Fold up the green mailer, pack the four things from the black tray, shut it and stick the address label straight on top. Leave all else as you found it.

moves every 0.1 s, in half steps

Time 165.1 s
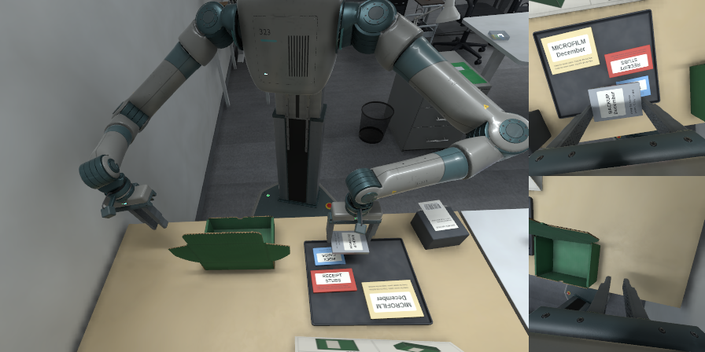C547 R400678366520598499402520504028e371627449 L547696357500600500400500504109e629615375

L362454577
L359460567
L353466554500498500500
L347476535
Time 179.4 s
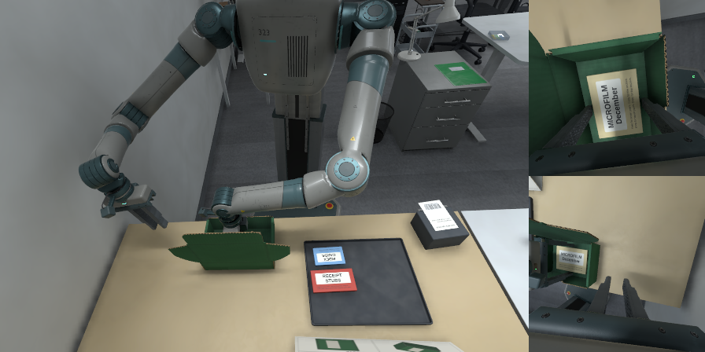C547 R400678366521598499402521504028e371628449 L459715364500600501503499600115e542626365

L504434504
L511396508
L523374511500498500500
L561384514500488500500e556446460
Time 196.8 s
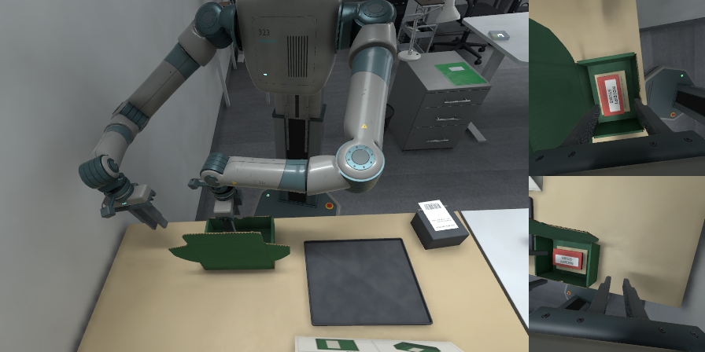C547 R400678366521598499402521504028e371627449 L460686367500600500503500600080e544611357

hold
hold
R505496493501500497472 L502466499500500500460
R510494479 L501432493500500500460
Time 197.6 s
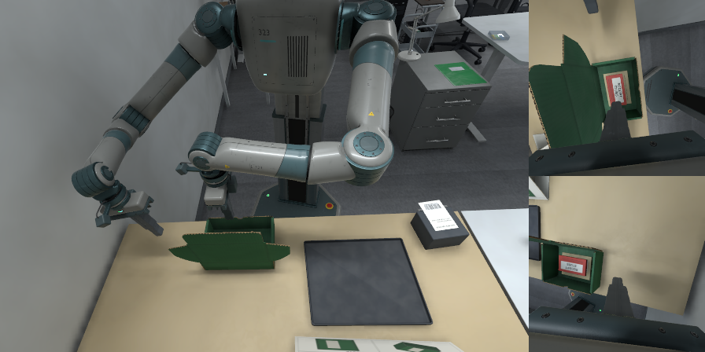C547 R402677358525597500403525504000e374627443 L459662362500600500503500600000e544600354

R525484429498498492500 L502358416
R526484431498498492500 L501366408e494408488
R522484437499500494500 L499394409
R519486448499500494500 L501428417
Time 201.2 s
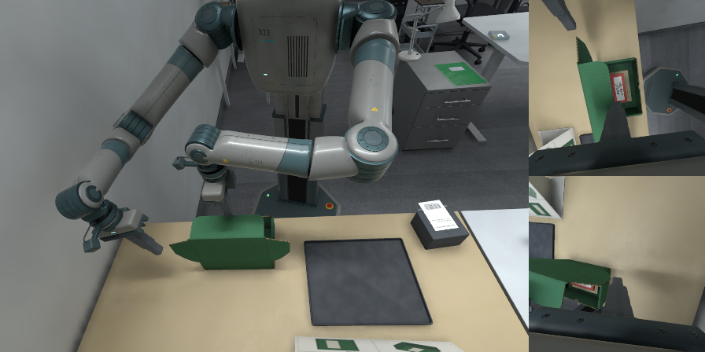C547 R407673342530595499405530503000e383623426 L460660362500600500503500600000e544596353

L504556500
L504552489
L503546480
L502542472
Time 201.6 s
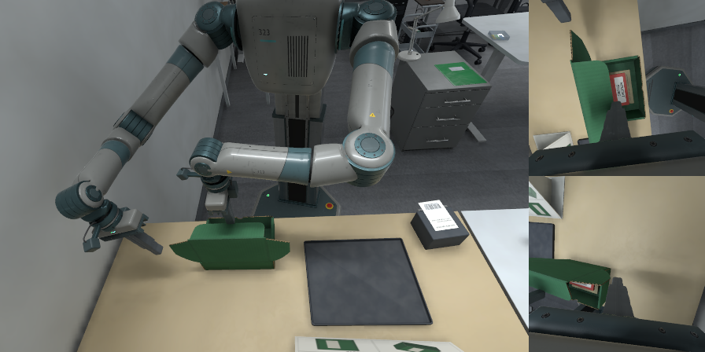C547 R407673342530595499405530503000e383623426 L460668360500600500503500600000e544601354

L503536467
L502530463
L502524463
L503516474
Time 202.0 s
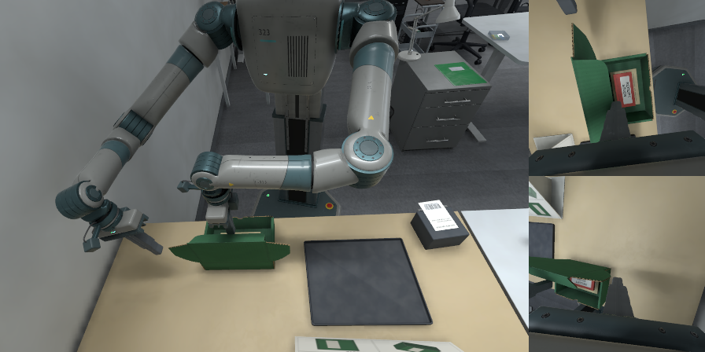C547 R407673342530595499405530503000e383623426 L459673354500600500503500600000e545603354

hold
hold
hold
hold
L505474520
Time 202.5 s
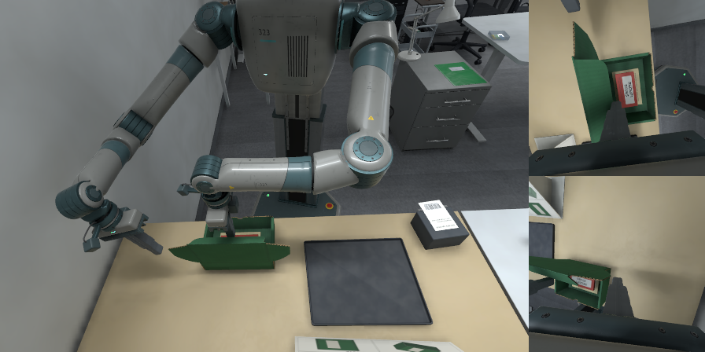C547 R407673342530595499405530503000e383623426 L459674353500600500503500600000e545603355

R504498503 L512446537e504472491
L534412545
R506496504 L561396545501496502500
R507496505 L583410536504474504500
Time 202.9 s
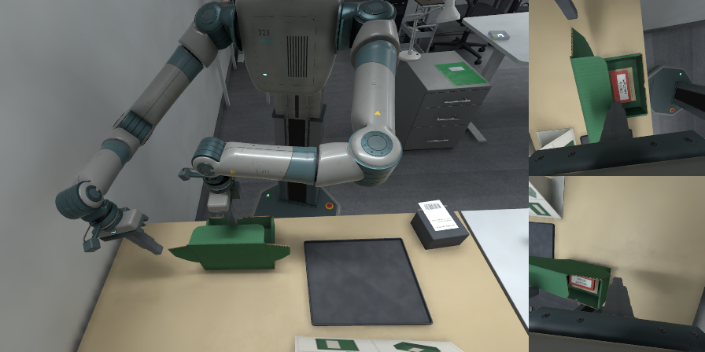C547 R407673342531595499405531503000e383624427 L463663359500600500503500600000e549598352

L598438525511448508500
R506498504 L604468515514426511500
R506498504 L606484507515414512500
L607492504515408512500
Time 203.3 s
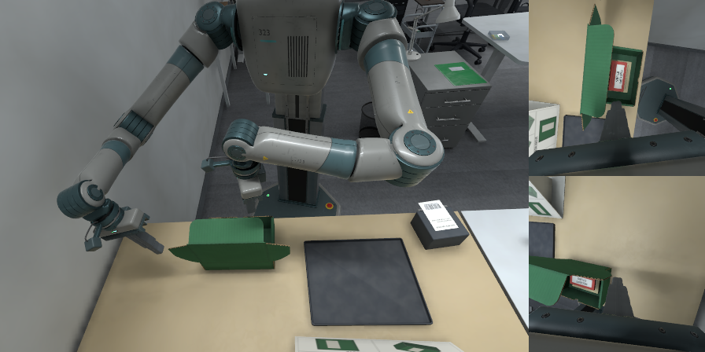C547 R408673342530595499405530503000e383624427 L479655361493600504469494595000e567598350

R504498504 L607498504518408513500e645530516
L605502499518408513500e644526524
R504498504 L601508487518408513500
R504498504 L591524458516408514500
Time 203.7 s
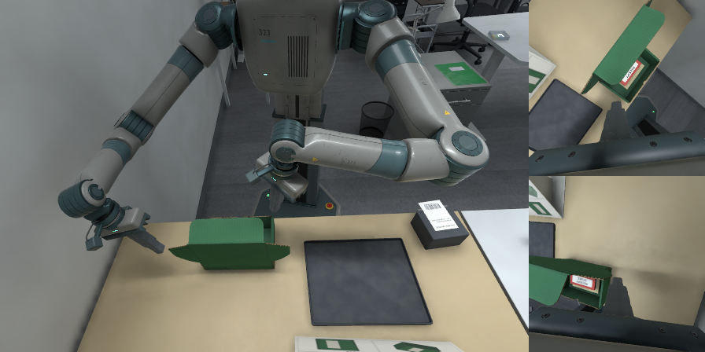C547 R408673343530595499405530503000e383624427 L495656361482598507427482567000e591603353

L586542430516408514500
R504498503 L577558405515408512500
R504498503 L568566396515412512500
L543568416510434511500
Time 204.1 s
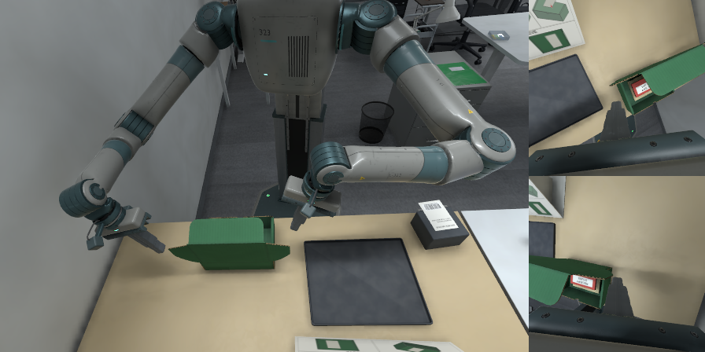C547 R409673343530595499405530503000e383624427 L508664348472596504406472521000e609609361

R502498504 L516566447505460506500
L499546476
L494526492498492501500
hold
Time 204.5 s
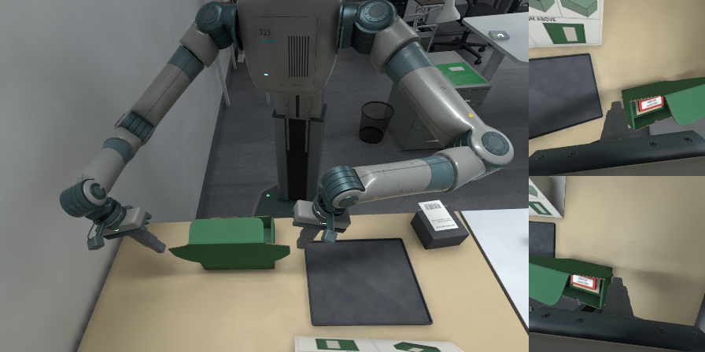C547 R409673343530595499405530503000e383624427 L509672341469595502405469503000e612614364

hold
hold
hold
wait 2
R499498503 L499498503
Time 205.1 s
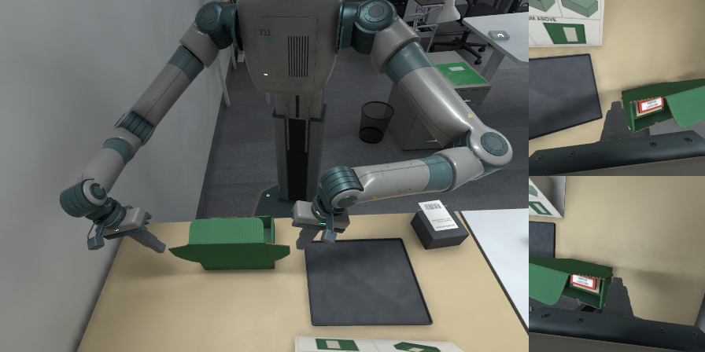C547 R409673343530595499405530503000e383624427 L509673341469595501405469503000e612614364

hold
L499498503
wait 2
R513498498 L486498498
R523498493 L475498495
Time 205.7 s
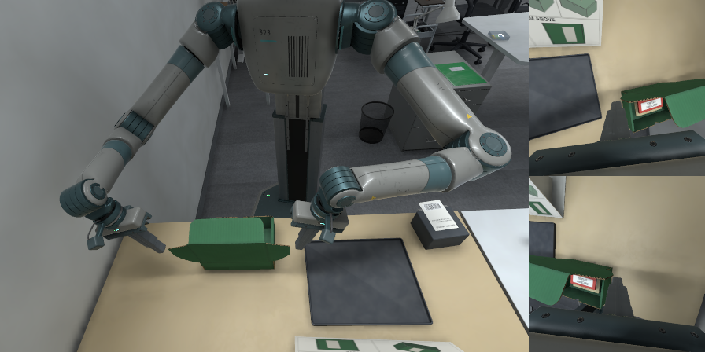C547 R410673343530595499405530503000e383624427 L508673340469595501405469503000e611614364

R528498493 L473498496
R523498497 L479498499
R517500516 L486500516
R513502534 L490502534500500500500
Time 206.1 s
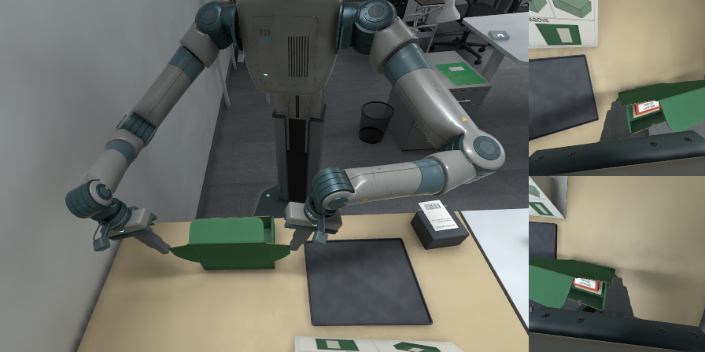C547 R413673343530595499405530503000e384625426 L505673340469595501405469503000e608615362

R515504551 L489504550
R520508557501498497500 L485506559e492510502
R530510559 L473508563e484512499
R541510555 L463510559
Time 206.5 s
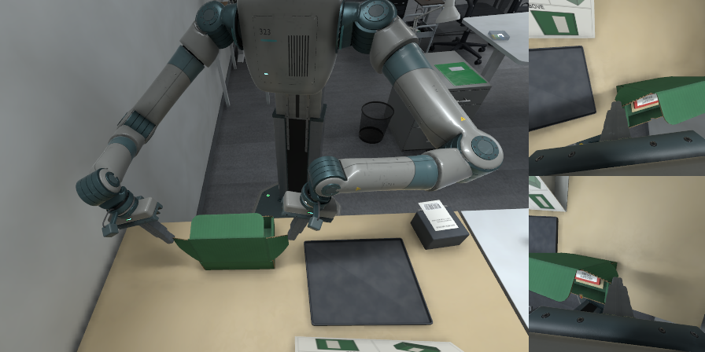C547 R415673351530595499405530503000e381628433 L503673349470595500405470503000e607616363

R555510551 L449510555
R564510542 L442510545
R565508527 L437506530
R566502511 L436502515
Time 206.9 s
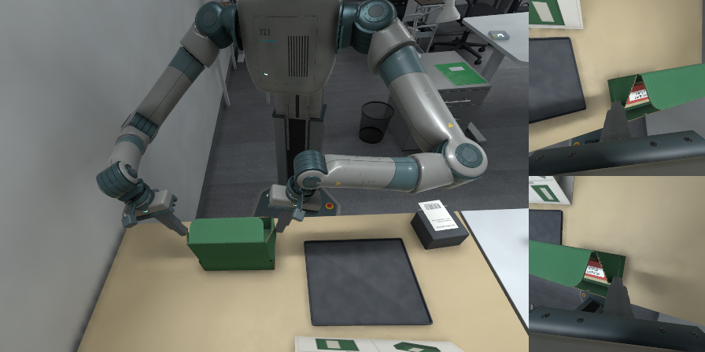C547 R424675357530595499405530502000e381632437 L494674356469595501405469503000e600619362

R564500494 L439502499
R559500484 L444500488
R543500483 L461500486
hold
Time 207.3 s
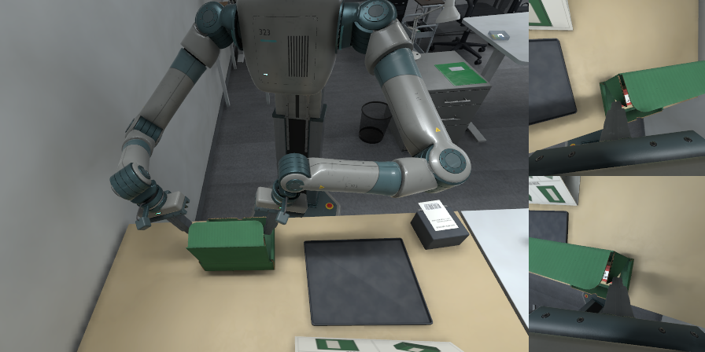C547 R432675355531595500405531502000e385634433 L486675354469595501405469503000e591620360

L492500497
hold
hold
hold
R469496505499500503500 L533496503499500498500
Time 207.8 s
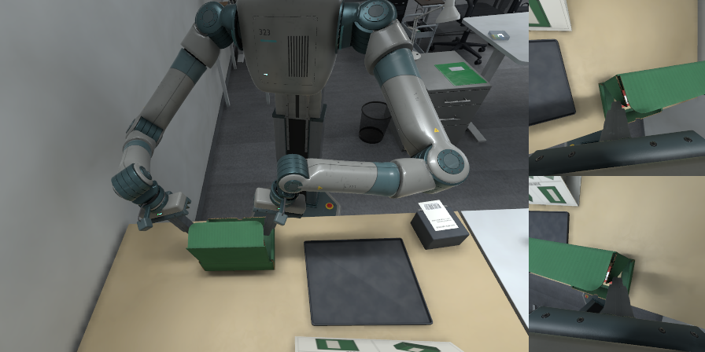C547 R433675355531595500405531502000e386634433 L485675354469595501405469503000e590620360

R435494504498500505500 L567494500500500496500
R401492485498496510500 L602494480500504491500
R391494461497492513500 L612496455498508487500
R416498440496486515500 L584500435495514487500e540462495
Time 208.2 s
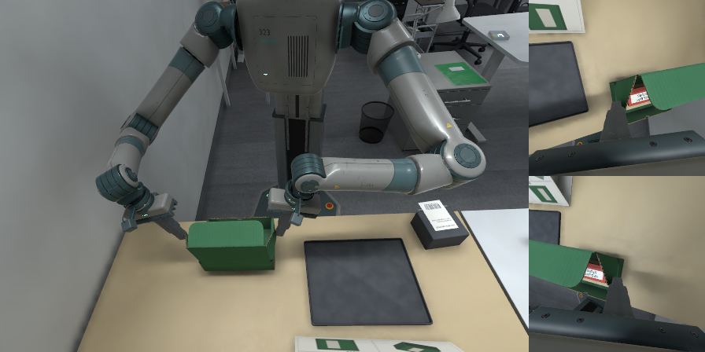C547 R420674353527596499404527500000e382630433 L498674351473596501404473504000e600617361

R454502431496484513500 L546502427495518487500
R484502446496486511500 L515502445
hold
L502498490498504496500
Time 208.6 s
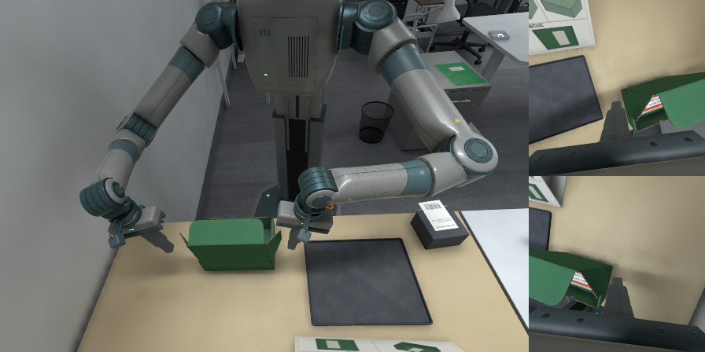C547 R414675343522598500403522493000e384625426 L503675341478598501403478512000e601613359

hold
hold
R501500502
R514500497 L486500498
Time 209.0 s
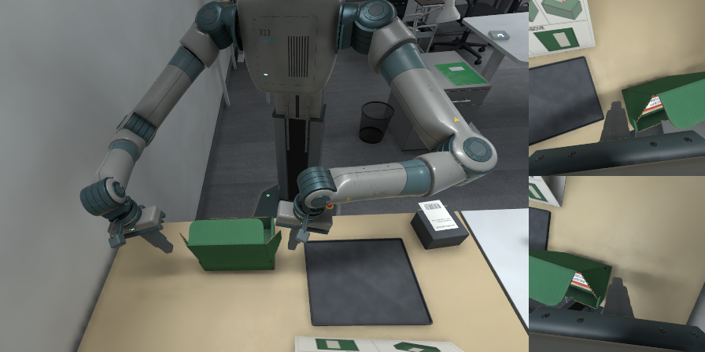C547 R414675343521598500402521492000e385625426 L504674341479598501403479513000e601612359

R541500493 L460500496
R563500491 L437500496
R573500494 L429500498
R567502500 L434500502
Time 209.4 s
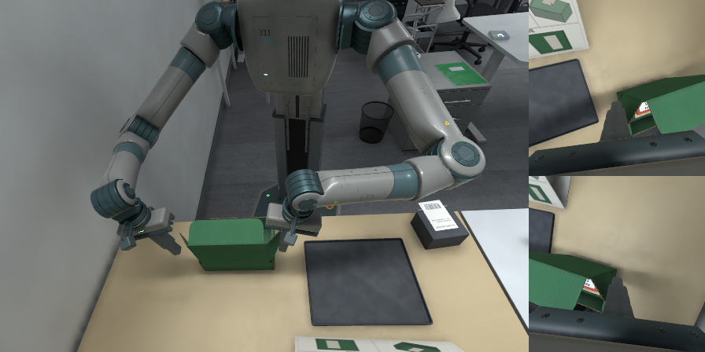C547 R422675342521598500402521492000e388627423 L496675340479598501403479513000e593613357

R560502503 L443502506
R545500504 L457502508
R530500503 L472500507
R519504515495498498500 L487504518494498501500
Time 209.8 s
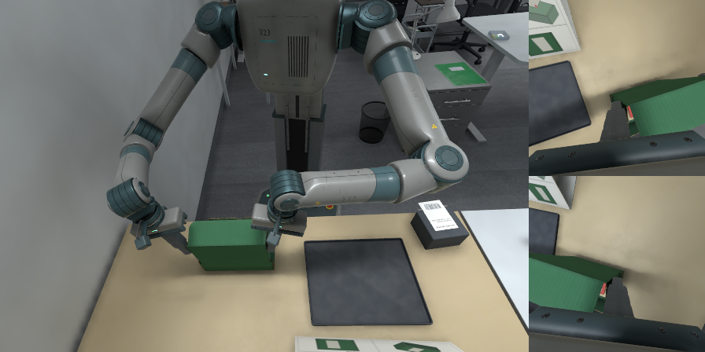C547 R429676342520598500402520493000e391628422 L489675341480598501403480513000e585614356

R514510538486498498500 L489510541486500503500
R515520564477498498500 L491520567475500504500
R515532587470498497500e446550619 L493532589470502504500
R515546591465498497500 L491546594466502504500
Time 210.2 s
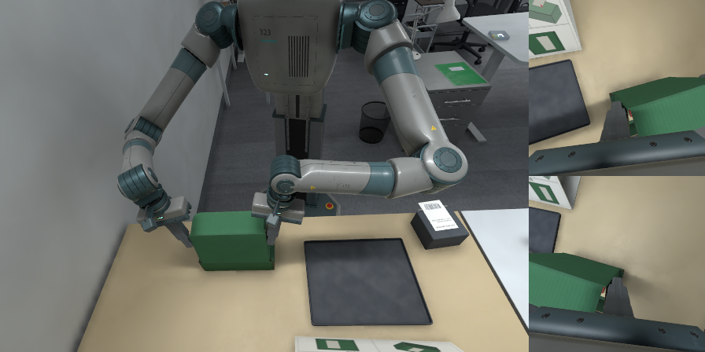C547 R429676349519598488402518491000e385633433 L489676348481597489403482514000e586617357

R516556584465498497500 L492554587466502504500
R516562571465498497500 L490560572466502504500e485562528
R515566560465498497500 L490566561467502506500e481562530
R515556546470496497500 L490556547471502505500
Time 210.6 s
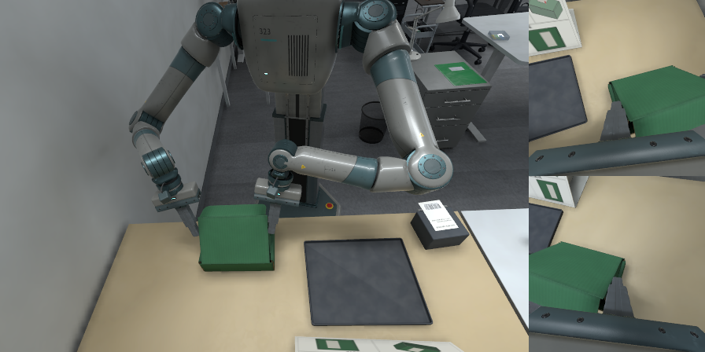C547 R429685361518593469402514487000e378641455 L489685360481593470403486518000e584626362

R515536530480496497500 L491536531
hold
hold
hold
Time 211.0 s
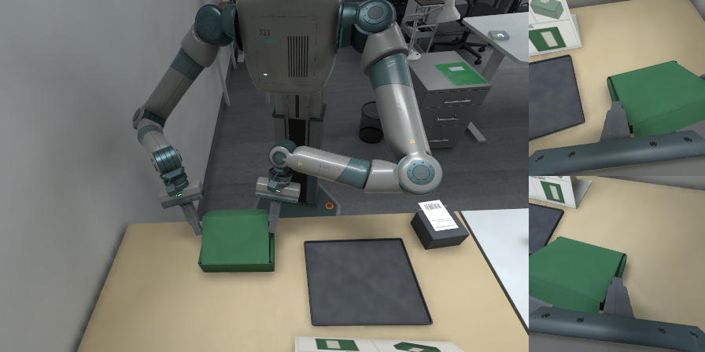C547 R429690365518590461402513486000e376643464 L489690363480590462403487519000e583630364

L492498506500504504500
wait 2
L492498506
R511500504 L496498506
R491500500 L520492503503502505500
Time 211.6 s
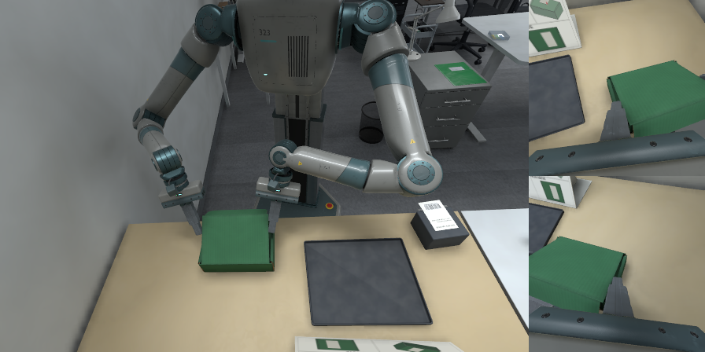C547 R429690365518590461402513486000e376643465 L489690363480590462403487519000e583630364

R470494493504498496500 L543482505505502506500
R463474472520502490500 L548448529519498511500
R470446450537508484500 L537412560532494515500e556462492
R493422432554510477500 L513386583543490519500e532456484
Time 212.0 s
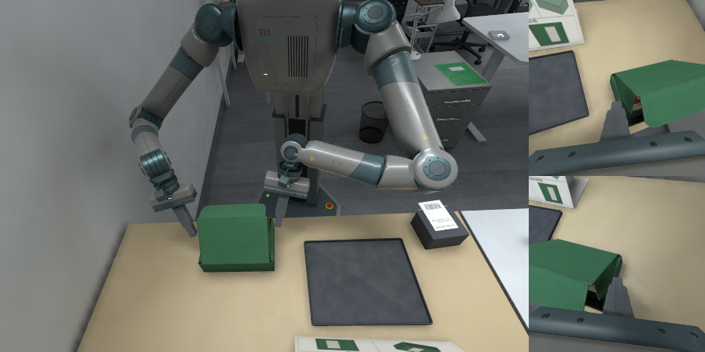C547 R424687361522592468403519488000e375640459 L495683367476592469404480517000e592627364

R515410427560510476500 L490380590545490518500
R549418437552508478500 L445408573536492513500
R581436457539506485500 L399442549
R607462477 L364472528
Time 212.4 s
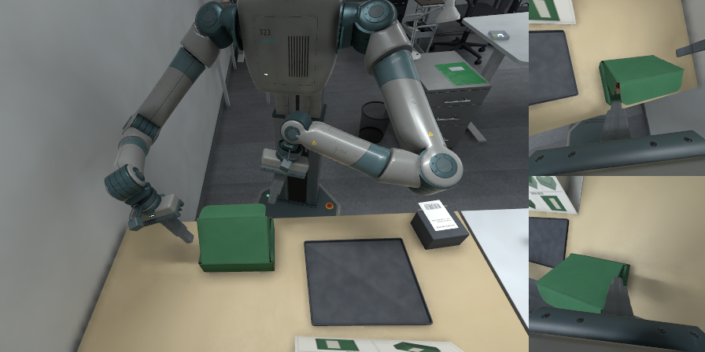C547 R430675350533594495406533501000e383632433 L488668379469594486405470507000e586623360

R615480493 L354486518e349500489
R604494501504500500500 L374494512
R581496501 L403496508
R553498502 L442498505
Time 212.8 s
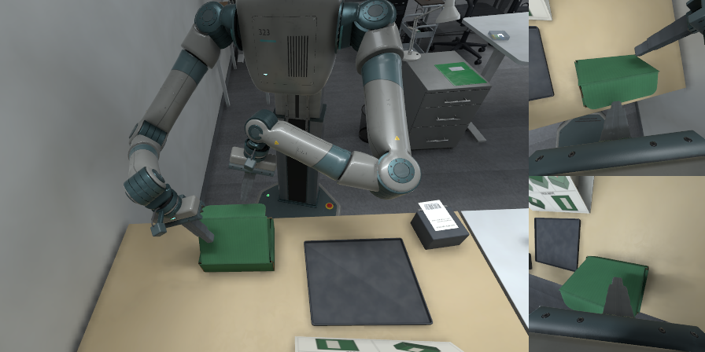C547 R446673349534594499406534503000e392633425 L467667381469594488405470507000e564623359

R530498501 L472498503
hold
hold
hold
hold
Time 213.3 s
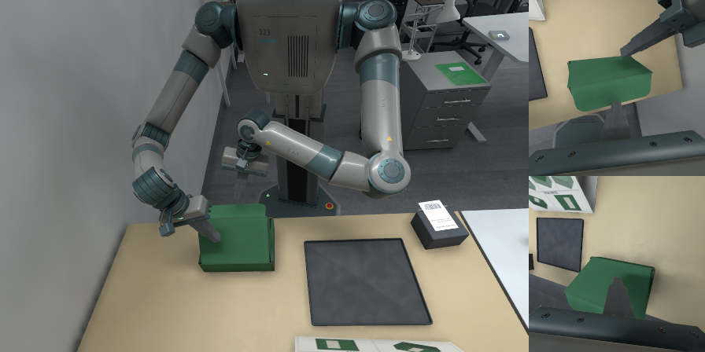C547 R450673349534594499406534503000e394634424 L463667381469594488405469507000e561623360

hold
hold
L504498500
hold
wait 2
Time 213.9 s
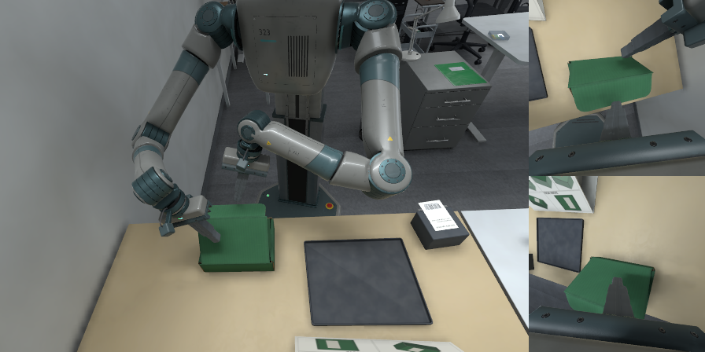C547 R450673349534594499406534503000e394634424 L463667381469594488405469507000e561623360

R505510524 L503528505
R508522543500498500500 L504556507
R506524544 L505568506
R504516534 L504560503
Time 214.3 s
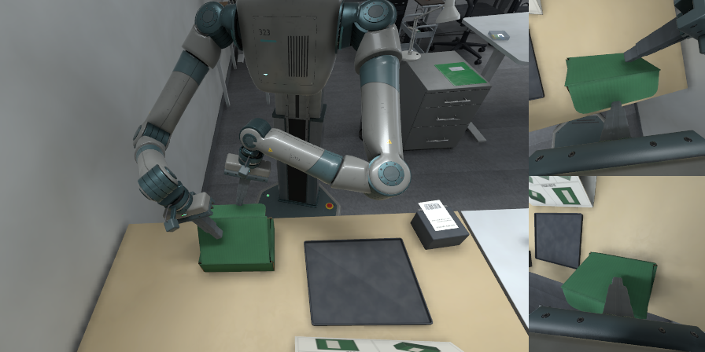C547 R450676354534594499406534502000e392636428 L464674381469594488405469507000e563627362

R502510521 L502556499e513524513
R503512519 L503558496e513522513
R502516521 L503562492e513524513
R502520526 L503564492e514526515
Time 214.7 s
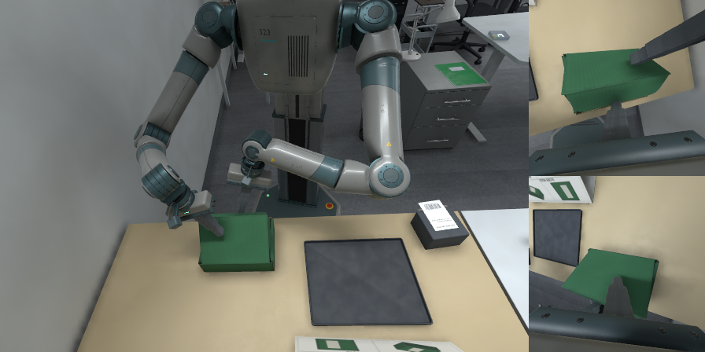C547 R450678357534594500406534502000e391638431 L464684380469594488405469507000e565631364

R502526530 L503564496
R503530532 L503562505
R504530530 L503554510
R503530523 L503546514
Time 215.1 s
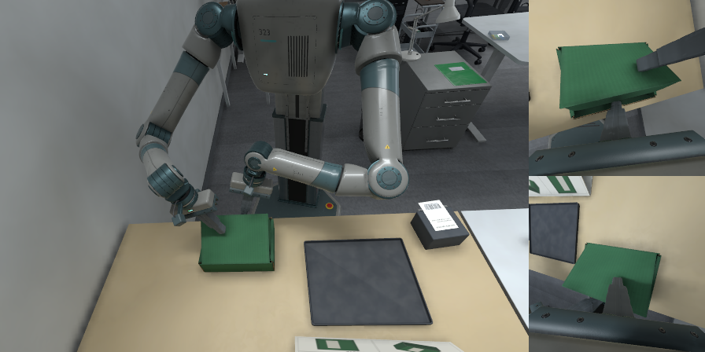C547 R450683362534594500406534502000e390641435 L464694381469594488405469507000e567636367

R502532521 L502534513
R501534520 L501522511
R503536519 L502510508
R502536517 L502502513
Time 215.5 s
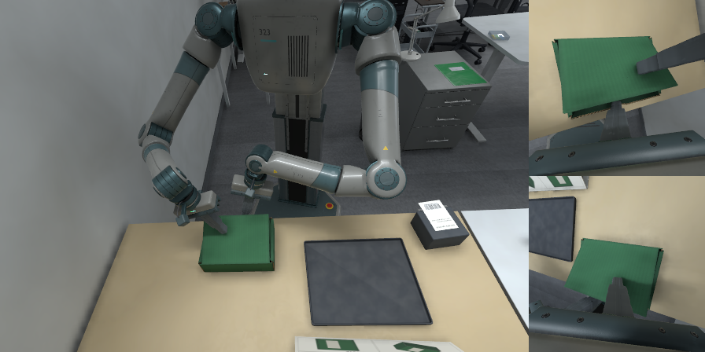C547 R451688365534594500406534502000e390643439 L464698382469594488405469507000e567639369

R503536514 L503492523
R502536513 L506482538
R502536513 L523468554e500500500
R501532511 L542456566e511498499
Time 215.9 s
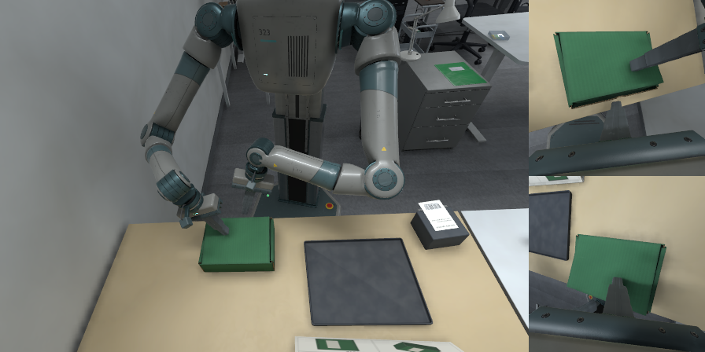C547 R451694367534594500406534502000e390645442 L465695388469594488405469507000e566640370

R501532515 L561446568e523496497
R502530521 L567444562e528496497
R503526523 L554458544e523496497
R503516519 Le512496496
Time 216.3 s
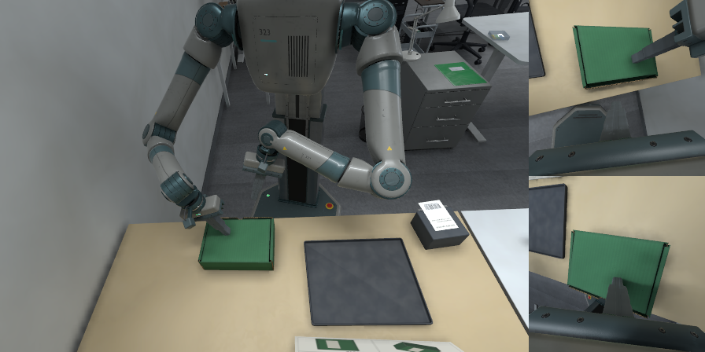C547 R451699369534594500406534502000e390647445 L475687397468594487405469507000e570639369

R502510513 L514490511
hold
R502502504500500500500
hold
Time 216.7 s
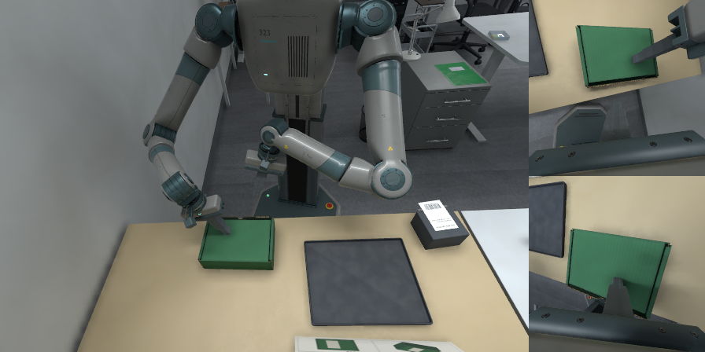C547 R451700370534594499406534502000e390648446 L476686398469594488405469507000e571639369

hold
R502468504
R502436504 L501498502
R500414500
R501414502
